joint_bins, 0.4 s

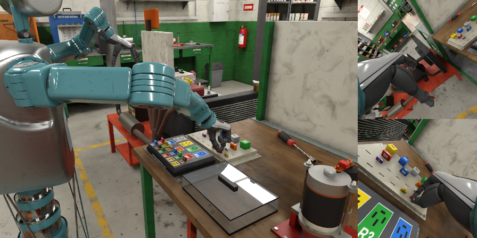R joints 104 48 -120 93 -132 40 -108, 616 -280 36, 9 0 -100, 100 0 9, 0, tips 15 40 124, 16 55 125, 7 44 70. L joints 98 47 -56 128 73 -109 71, 443 187 288, 0 0 -100, -100 0 0, 96, tips 15 12 123, 21 -106 124, 4 -106 125. Torso joints 286. Base. Camera 72 -958 480, 45 82 -36, 87 -49 -2

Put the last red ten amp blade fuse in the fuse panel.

134 130 129 131 134 131 123 1 128 128 128 128 128 128 128 128 125 128 128 128 128 128 128 128 255 128 128 128 128 128 128 128 128 128 128 128 128 128
